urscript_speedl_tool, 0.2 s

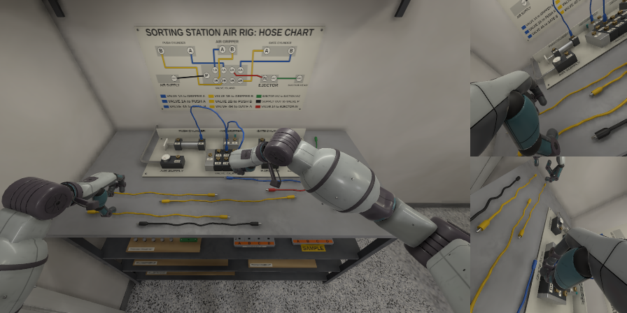R 32 556 483, 8 91 41, -97 -2 22, 0, tips 19 56 151, 33 59 153, 8 67 155. L -417 576 358, 0 100 6, -1 6 -100, 35, tips 23 -20 140, 23 -96 141, 9 -54 93. Base. Head 0 45. Camera 665, 0 71 71, 100 0 0

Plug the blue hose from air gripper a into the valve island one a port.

speedl(in_tool([0.060, -0.088, 0.019, 0.20, 0.03, -0.64]), a=5) # right
rq_move(255) # right
set_thumb([0.000, 0.000, 0.000]) # right
set_index([0.000, 0.000, 0.000]) # right
set_middle([0.000, 0.000, 0.000]) # right
speedl(in_tool([0.000, 0.000, 0.000, 0.00, 0.00, 0.00]), a=5) # left
rq_move(179) # left
set_thumb([0.000, 0.000, 0.000]) # left
set_index([0.000, 0.000, 0.000]) # left
set_middle([0.000, 0.000, 0.000]) # left
set_base([0.000, 0.000, 0.00])
set_head([0.00, 0.00])
